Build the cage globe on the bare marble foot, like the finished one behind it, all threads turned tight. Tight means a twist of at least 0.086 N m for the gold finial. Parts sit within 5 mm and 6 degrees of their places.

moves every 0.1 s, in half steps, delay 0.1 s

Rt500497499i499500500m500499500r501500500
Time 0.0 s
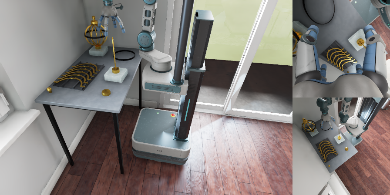C537 R439596573500600500479500402160t500407658i593500658m500593658r407500658e509540562

Rt500482490
Rt500475485i483500505m500483505r517500505
Rt500476484i483500505m500483505r517500505
Rt500482486i483500505m500483505r517500505
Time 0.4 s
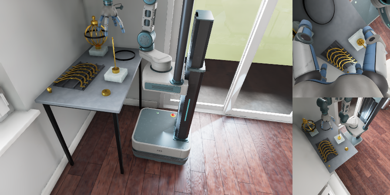C537 R439596573500600500479500402160t500387647i586500660m500586660r414500660e509540562

Ri483500503m500483503r517500503
Ri483500502m500483502r517500502
Ri482500502m500482502r518500502
Ri483500501m500483501r517500501
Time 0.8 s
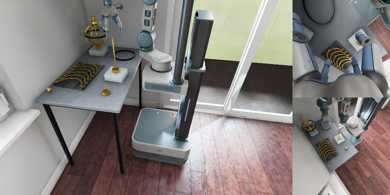C537 R439596573500600500479500402160t500374636i565500664m500565664r435500664e509540562

Ri483500500m500483500r517500500
Ri483500499m500483499r517500499
Ri483500498m500483498r517500498
Ri487500498m500483498r513500498
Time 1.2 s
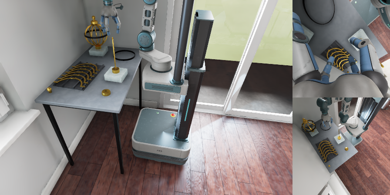C537 R439596573500600500479500402153t500374636i546500664m500546664r454500664e509540562

Ri490500498m500483497r510500498
R500498500i493500498m500483496r507500498
R500488500i494500498m500484495r506500498e500488500
R500472500i495500497m500484494r505500497e500472500
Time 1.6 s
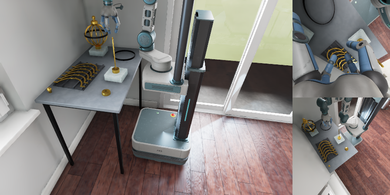C537 R439596573500600500479500402133t500374636i534500662m500526661r466500662e509540562

R500456500i496500497m500484493r504500497e500460500
R500448500i496500497m500485492r504500497e500456502
R500446500i496500498m500485492r504500498e502454502
R500454500m500486491e500454500
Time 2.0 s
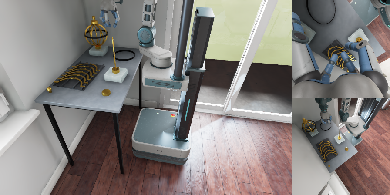C537 R439585573500600500479500402113t500374636i528500658m500506652r472500658e509530562

R500466500m500486491e500458498
R500484500m500487490e498476498
Rm500488489
Rm500488489
